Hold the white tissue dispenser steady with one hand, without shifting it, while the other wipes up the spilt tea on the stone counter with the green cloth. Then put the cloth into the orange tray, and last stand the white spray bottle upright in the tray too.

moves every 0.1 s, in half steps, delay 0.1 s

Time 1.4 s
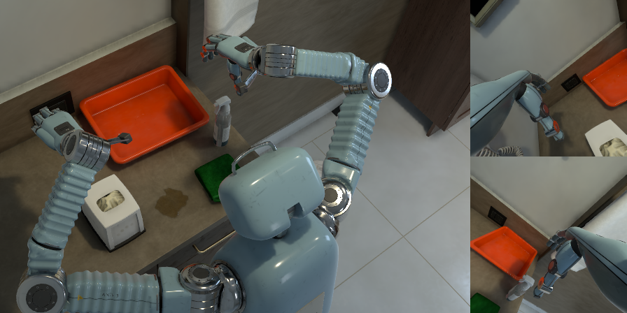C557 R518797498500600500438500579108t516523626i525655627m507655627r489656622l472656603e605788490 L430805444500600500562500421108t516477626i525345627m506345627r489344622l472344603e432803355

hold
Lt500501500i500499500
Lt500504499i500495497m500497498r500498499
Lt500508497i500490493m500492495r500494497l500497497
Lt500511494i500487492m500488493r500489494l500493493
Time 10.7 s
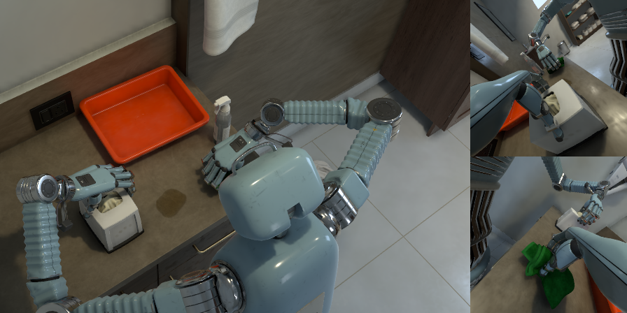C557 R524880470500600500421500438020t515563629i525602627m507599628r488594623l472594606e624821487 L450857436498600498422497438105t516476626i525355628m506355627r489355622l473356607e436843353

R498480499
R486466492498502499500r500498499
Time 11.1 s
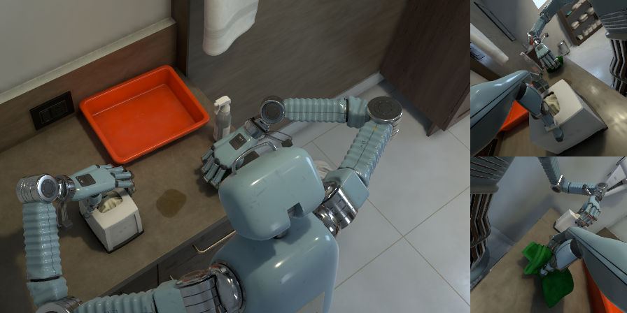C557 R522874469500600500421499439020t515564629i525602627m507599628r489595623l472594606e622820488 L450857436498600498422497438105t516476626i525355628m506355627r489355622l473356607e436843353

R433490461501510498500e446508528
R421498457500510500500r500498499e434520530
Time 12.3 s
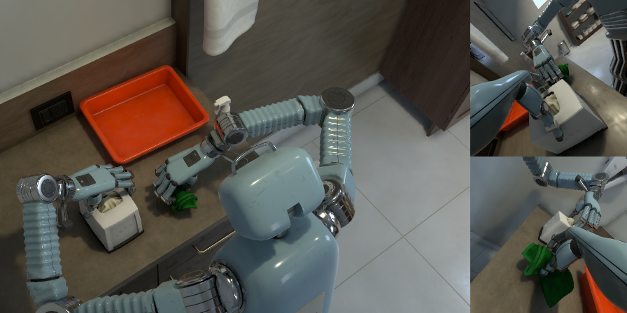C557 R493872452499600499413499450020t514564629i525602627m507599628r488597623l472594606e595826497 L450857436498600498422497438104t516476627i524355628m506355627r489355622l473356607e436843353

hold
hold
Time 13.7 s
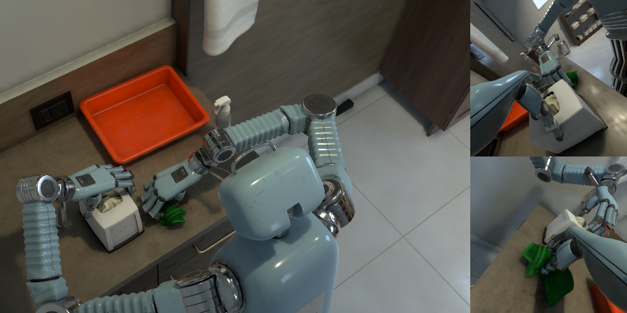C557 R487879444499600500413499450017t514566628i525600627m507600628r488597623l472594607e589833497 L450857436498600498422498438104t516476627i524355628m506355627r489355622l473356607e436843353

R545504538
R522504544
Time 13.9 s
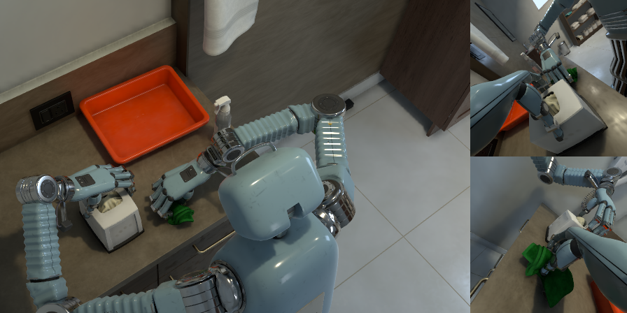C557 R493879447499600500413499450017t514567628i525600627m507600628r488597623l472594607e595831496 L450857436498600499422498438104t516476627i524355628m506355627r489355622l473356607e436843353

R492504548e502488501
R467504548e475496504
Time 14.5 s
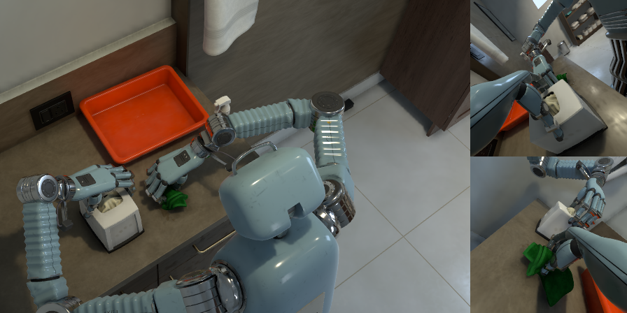C557 R483879456500600499413500450017t514566628i525600627m507600628r488597623l472594607e585831497 L451857436498600498422497438104t516476627i524355628m506355627r489355622l473356607e436843353

R499504452
R519504440
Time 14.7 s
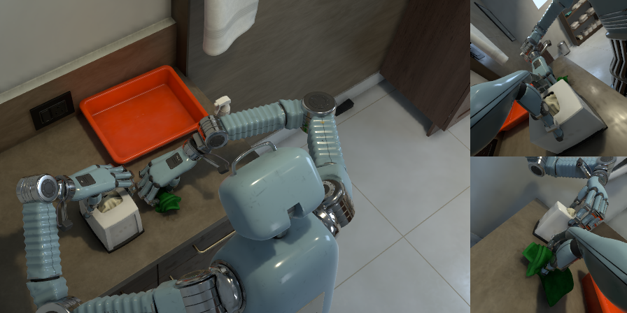C557 R481879452500600500413500450017t514566628i525600627m507600628r488597623l472594607e583832497 L451857436498600498422498438104t516476627i524355628m506355627r489355622l473356607e436843353

R533504440
R539504453
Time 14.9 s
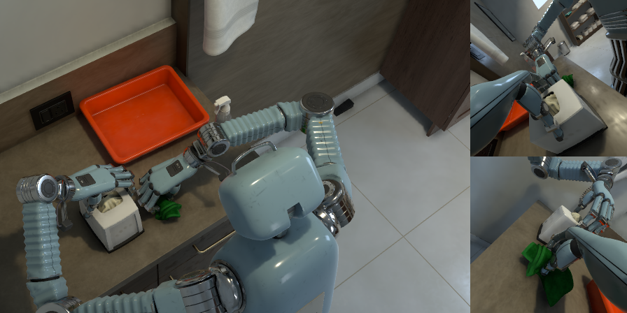C557 R483879446500600500413500450017t514566628i525600627m507600628r488597623l472594607e584832497 L450857436498600498422498438104t516476627i524355628m506355627r489355622l473356607e436843353

R546504478
R553504504
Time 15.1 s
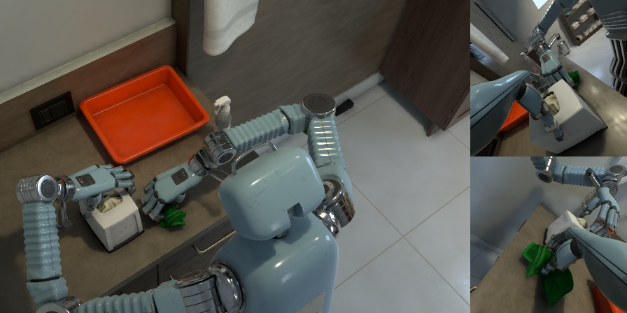C557 R488879441499600500413499450017t514566628i525600627m507600628r488597623l472594607e587833497 L450857436498600498422498438104t516476627i524355628m506355627r489355622l473356607e436843353

R548504533
R536502554
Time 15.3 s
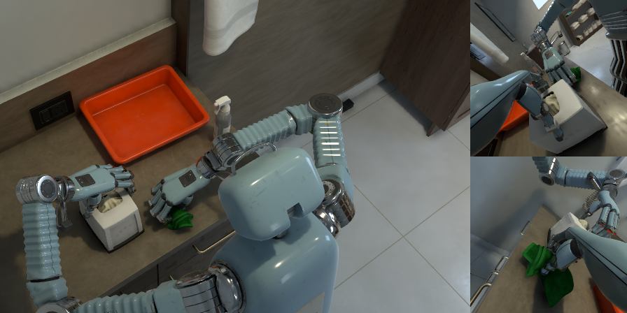C557 R493879443499600500413499450017t514567628i525600627m507600628r488597623l472594607e594830497 L450857436498600499422498438104t516476627i524355628m506355627r489355622l473356607e436843353

R518494558
R502482551
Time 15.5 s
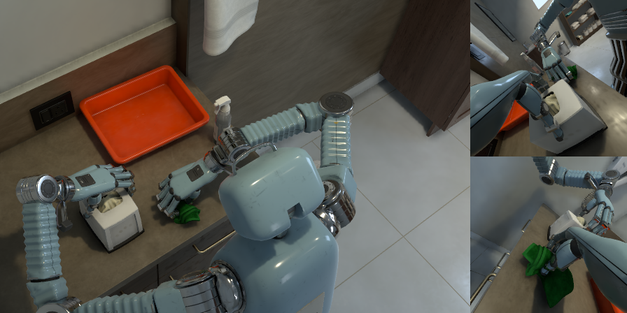C557 R496879449499600500413499450017t514567628i525600627m507600628r488597623l472594607e598828496 L450857436498600498422498438104t516476627i524355628m506355627r489355622l473356607e436843353

R487458548
R479436548e487462507
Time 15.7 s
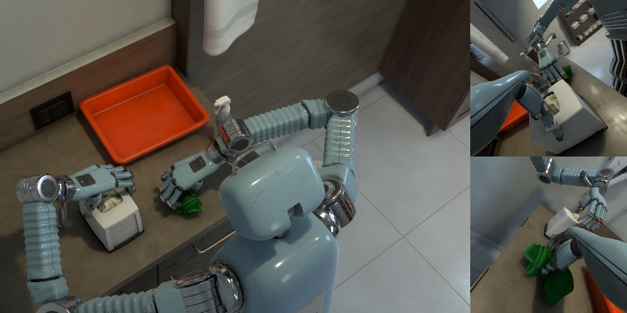C557 R496876455500600500413499450017t514566628i525600627m507600628r488597623l472594607e598826496 L451857436498600498422498438104t516476627i524355628m506355627r489355622l473356607e436843353

R471428557 Li500505501
R467434569
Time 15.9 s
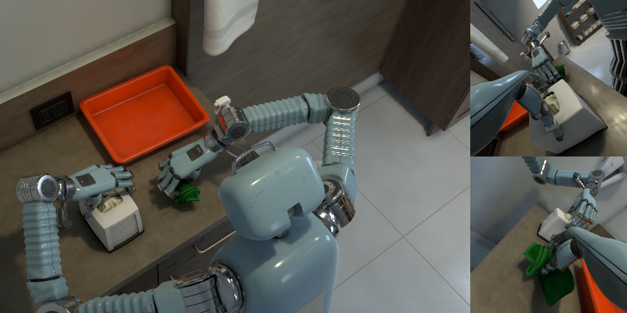C557 R493868460500600500413499450017t514566628i525600627m507600628r488597623l472594607e596822497 L451857436498600498422498438104t516476627i524355628m506355627r489355622l473356607e436843353

R472448560
R480462541
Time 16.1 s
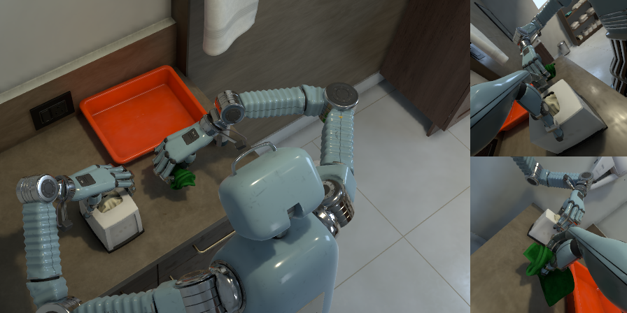C557 R489861468500600499413499450017t514566628i525600627m507600628r488597623l472594607e593820498 L450857436498600498422498438104t516476627i524355628m506355627r489355622l473356607e436843353

R489480519
hold
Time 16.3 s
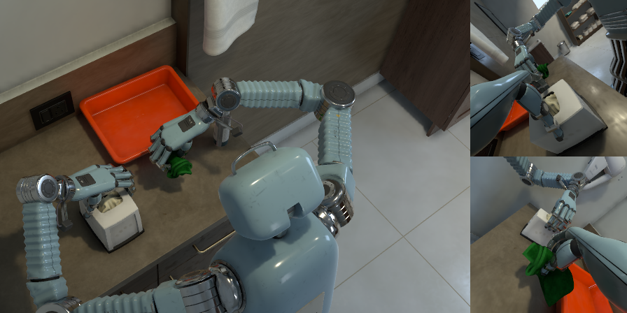C557 R488859471500600499413499450017t514566628i525600627m507600628r488597623l472594607e592820498 L450857436498600498422498438104t516476627i524355628m506355627r489355622l473356607e436843353

hold
hold
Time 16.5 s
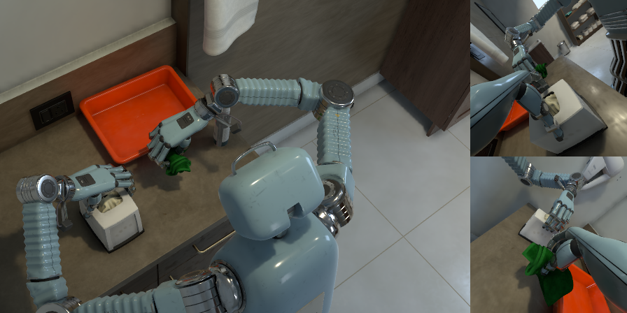C557 R487858472500600499413499450017t514566628i525600627m507600628r488597623l472594607e592820498 L450857436498600498422498438104t516476627i524355628m506355627r489355622l473356607e436843353

hold
hold
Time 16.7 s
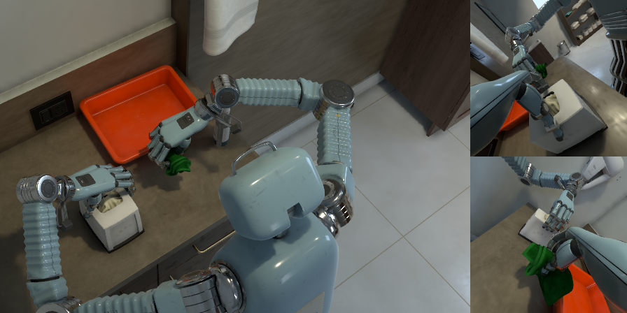C557 R487858472500600500413499450017t514566628i525600627m507600628r488597623l472594607e592820498 L450857436498600498422498438104t516476627i524355628m506355627r489355622l473356607e436843353

R497516485
R492532464
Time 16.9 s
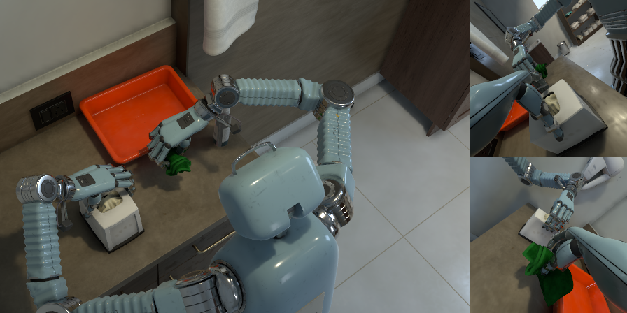C557 R487858472500600500413499450017t514566628i525600627m507600628r488597623l472594607e592820498 L450857436498600498422498438104t516476627i524355628m506355627r489355622l473356607e436843353

R489548441
R485560428e475518500
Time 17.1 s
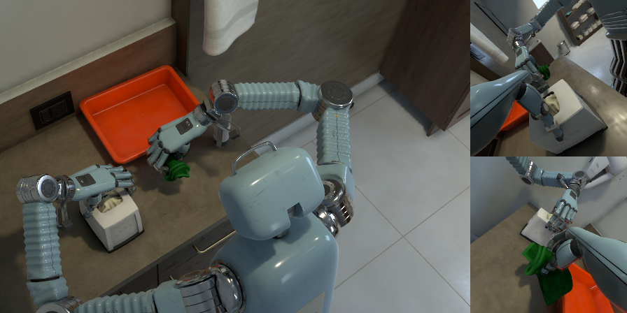C557 R486863467500600500413500450017t514566628i525600627m507600628r488597623l472594607e590822498 L450857436498600498422498438104t516476627i524355628m506355627r489355622l473356607e436843353

R485566423e470522500
R488562425
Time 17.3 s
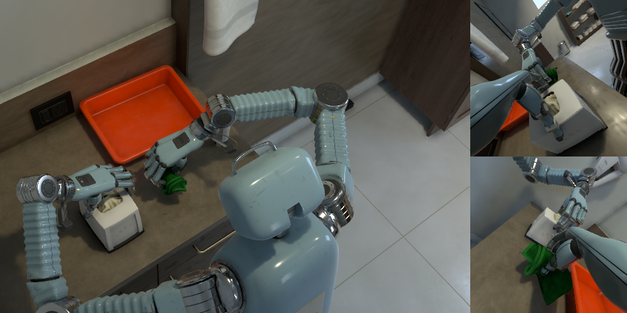C557 R484870458500600500413500450017t514566628i525600627m507600628r488597623l472594607e587825498 L450857436498600498422498438104t516476627i524355628m506355627r489355622l473356607e436843353

R496548436
R505532448
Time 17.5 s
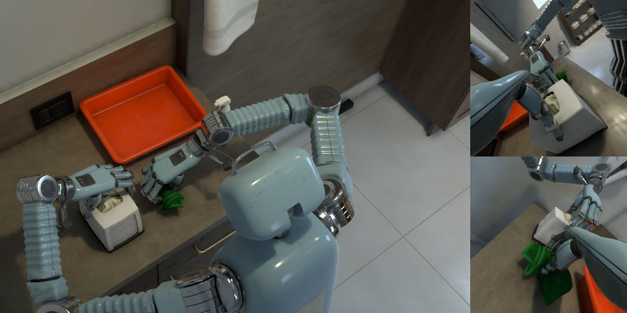C557 R483877450500600500413500450017t514566628i525600627m507600628r488597623l472594607e584828498 L450857436498600498422498438104t516476627i524355628m506355627r489355622l473356607e436843353

R519516449
R529506447
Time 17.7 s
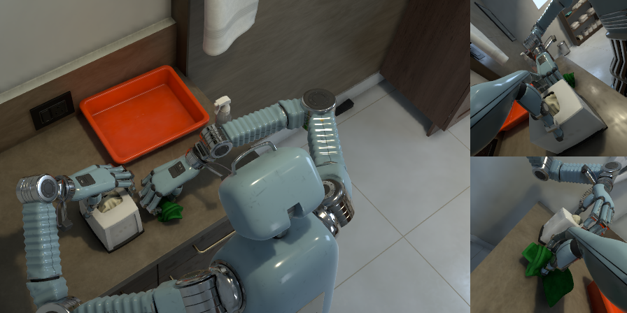C557 R484879445500600500413500450017t514567628i525600627m507600628r488597623l472594607e583830497 L450857436498600498422498438104t516476627i524355628m506355627r489355622l473356607e436843353

R526504464
R515506493
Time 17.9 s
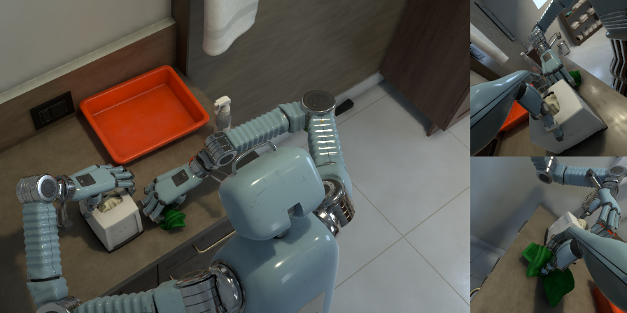C557 R486879440499600500413499450017t514567628i525600627m507600628r488597623l472594607e584830497 L450857436498600498422498438104t516476627i524355628m506355627r489355622l473356607e436843353

R495506522
R476504544
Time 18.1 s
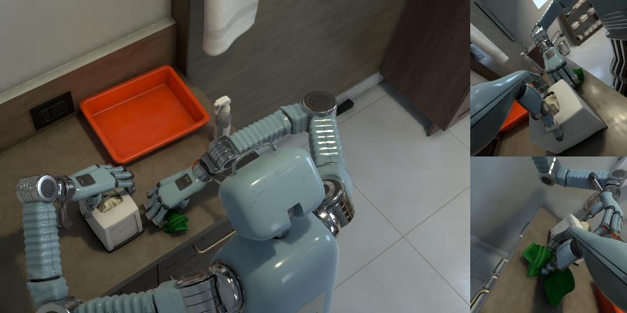C557 R488879439499600500413499450017t514567628i525600627m507600628r488597623l472594607e585831497 L450857436498600498422498438104t516476627i524355628m506355627r489355622l473356607e436843353

R473494554
R479480555
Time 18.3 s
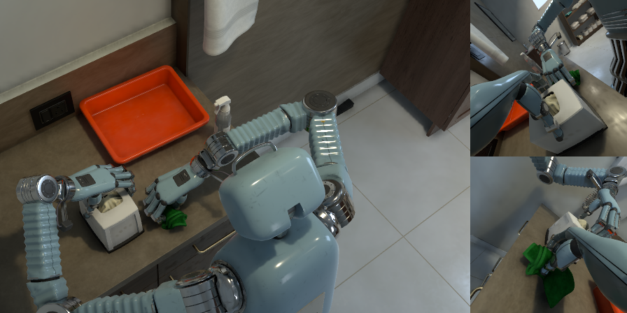C557 R485879445500600500413500450017t514567628i525600627m507600628r488597623l472594607e584829497 L450857436498600498422498438104t516476627i524355628m506355627r489355622l473356607e436843353

R495456563
R510436574
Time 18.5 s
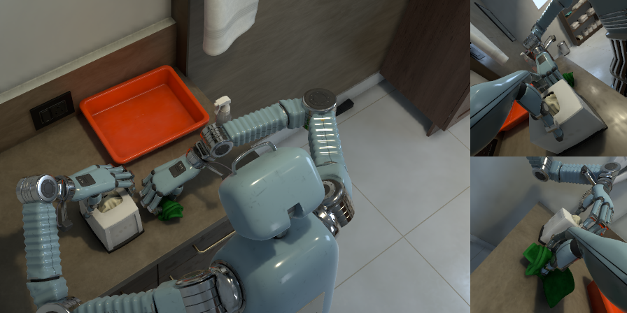C557 R483876451500600499413500450017t514567628i525600627m507600628r488597623l472594607e585826498 L450857436498600498422498438104t516476627i525355628m506355627r489355622l473356607e436843353

R516430579
R515434577
